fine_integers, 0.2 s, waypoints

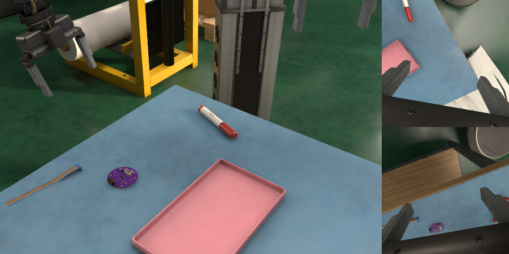R 366 -527 123, 8 30 -95, -65 74 18, 110. L 527 -31 283, 0 0 -100, 0 100 0, 110. Camera 1177 -363 548, -81 10 -58, 13 99 0
36607,-52714,12269,-10029,27622,3838,11000,52671,-3089,28294,-1,31413,6,11000

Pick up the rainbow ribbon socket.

39155,-50484,10679,-13027,26215,3669,11000,52663,-3077,28289,1,31416,-6,11000
